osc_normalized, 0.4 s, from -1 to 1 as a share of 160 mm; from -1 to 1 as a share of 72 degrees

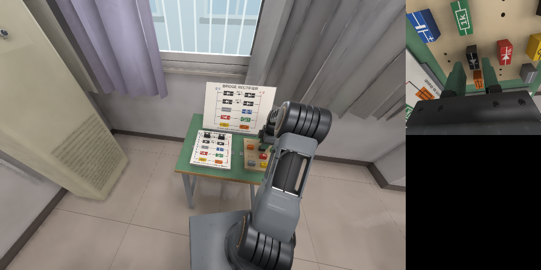R 501 -234 897, 0 0 -100, -96 27 0, 30. Base. Camera 19 158 1529, 68 -7 -73, -10 -99 0

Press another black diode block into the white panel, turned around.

[-0.004, -0.016, -0.022, 0.000, 0.000, 0.000, 0.36, 0.000, 0.000, 0.000]
